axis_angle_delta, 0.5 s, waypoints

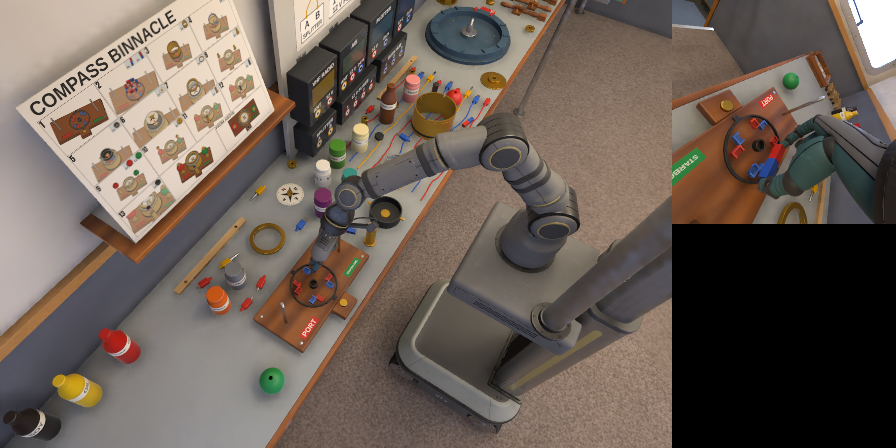R 466 327 99, 20 -7 -98, -1 100 -8, 31, tips 13 8 105, 14 65 105, 5 38 53. Base. Camera 165 735 1069, 28 -45 -85, -83 -55 1

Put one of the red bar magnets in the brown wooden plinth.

position: 3.4 3.4 -4.3; rotation: -0.24 0.97 0.01 3.3; gripper: 1.6; thumb: 0.2 1.8 -0.2; index: 0.0 -1.6 -0.3; middle: 0.0 0.0 0.0
base: 0.0 0.0 0.0
